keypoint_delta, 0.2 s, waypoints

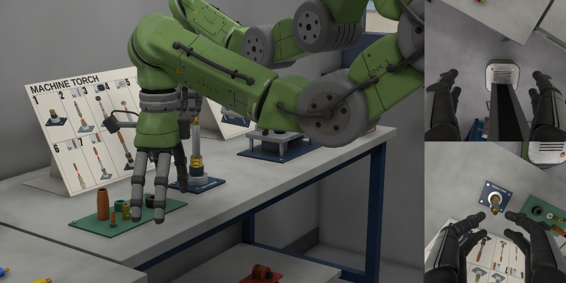R -62 363 1741, 0 100 0, -19 0 -98, 33, tips 18 -24 147, 18 25 146, -18 24 146, -18 -24 146. L -86 376 1089, 0 100 0, 21 0 98, 126, tips 18 74 147, 18 -74 147, -18 -74 147, -18 74 147. Base. Camera 1363, 0 25 97, 100 1 0

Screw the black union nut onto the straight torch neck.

R500495500499499495501499504t500500500i500499500m500500500r500500500 L500500500500500500500500500 B500500500
